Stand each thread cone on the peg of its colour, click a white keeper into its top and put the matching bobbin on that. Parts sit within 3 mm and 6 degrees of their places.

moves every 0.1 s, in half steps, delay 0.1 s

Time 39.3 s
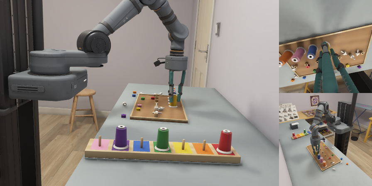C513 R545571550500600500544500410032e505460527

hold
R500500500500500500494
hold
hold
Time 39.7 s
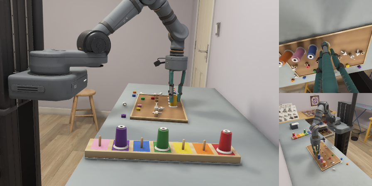C513 R545571550500600500544500410031e505460528

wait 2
R500478500
R499454494
R496436467500502500500
R493430437500506500500
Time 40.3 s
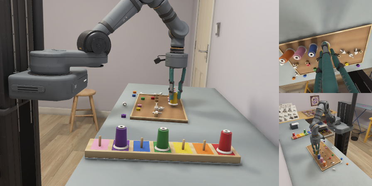C513 R545564549500600500544500410031e501455524

R494442410501512502500
R492460396499514503500
R491476390498514501500
R492486387498514501500
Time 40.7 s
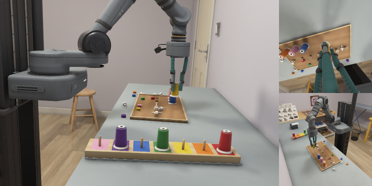C513 R543553526500600501535500406031e495448509

R492492387498514501500
R491496385499514503500
R490498386498514501500e488490446
R490498388498514501500e489492448
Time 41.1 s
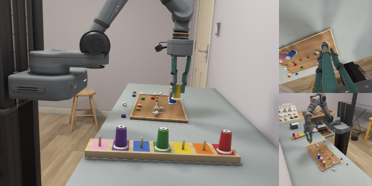C513 R541551502500600501525501403031e492445496

R490498388498514501500e493496446
R492498387498514501500
R491498385500514500500
R490498388500514500500
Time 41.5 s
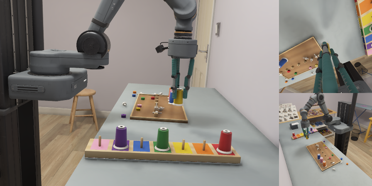C513 R540551481500600500516501401031e491444483

R490498388498514501500
R492498387498514501500
R492498387498514501500
R491498385498514501500
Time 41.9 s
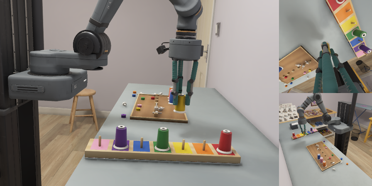C513 R538551456499600501506501400031e491445470

R491498385497514499500
R491502390499512498500
R491510399499510498500
R492520411500508500500
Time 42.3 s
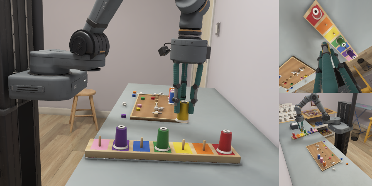C513 R536551432500600501496501400031e492448456

R497526444
R501526478
R501516497
hold
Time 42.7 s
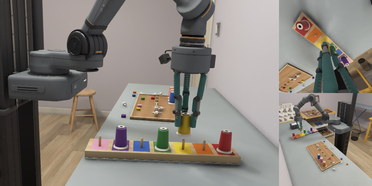C513 R535556422499600501494501400031e494451450

hold
hold
R500500500
hold
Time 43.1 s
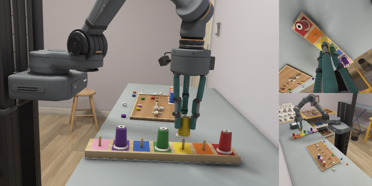C513 R535556422500600501494501400031e494451450

hold
R502510499
R502522499
R502532499
R500536500
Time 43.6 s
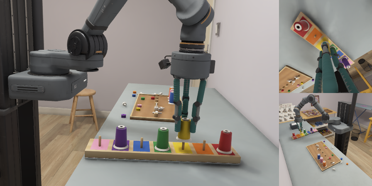C513 R535561422499600501494501400031e495453449

R500534500
R500528500
R500516500
hold
